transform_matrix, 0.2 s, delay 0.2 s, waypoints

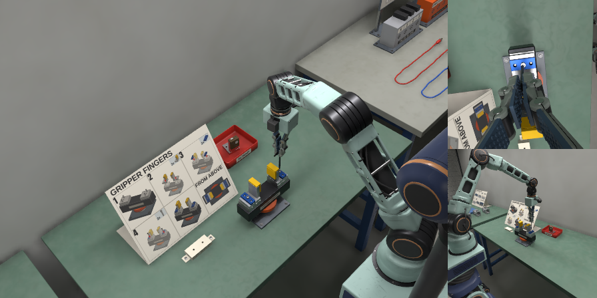R 538 -73 247, -1 -1 -100, -99 -13 1, 4. Base. Camera -176 749 1426, 53 -43 -73, -68 -73 -6
matrix: 0.129 -0.992 -0.006 0.538 -0.992 -0.129 -0.008 -0.073 0.007 0.007 -1.000 0.247; gripper: 0.004
base: 0.000 0.000 0.000

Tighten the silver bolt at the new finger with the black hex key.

matrix: 0.579 -0.815 -0.002 0.538 -0.815 -0.579 -0.010 -0.072 0.007 0.007 -1.000 0.247; gripper: 0.000
